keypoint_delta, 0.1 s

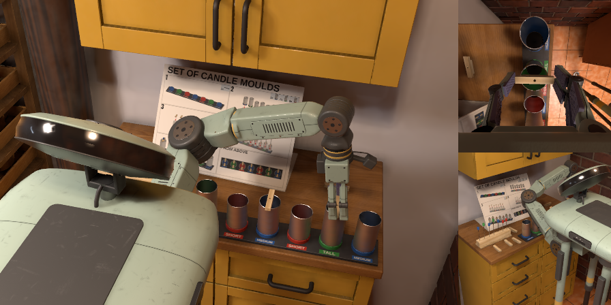R 290 872 967, 17 99 -4, -22 0 -98, 71. Camera 1017, 2 60 80, 100 -3 0

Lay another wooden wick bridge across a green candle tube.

R500499501498500487504500512
